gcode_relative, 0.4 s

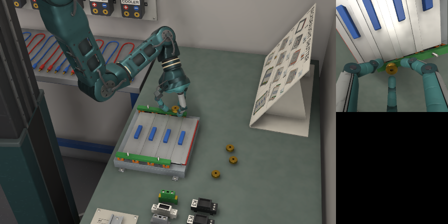R 332 196 68, 0 0 -100, -51 86 0, 43, tips 0 -30 152, 26 15 153, -26 15 153. Base. Camera 419 -914 1022, -8 75 -66, 100 7 -4

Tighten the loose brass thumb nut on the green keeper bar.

G91 G1 X0.0 Y0.0 Z0.0 A0.0 B0.0 C6.4 S42.8
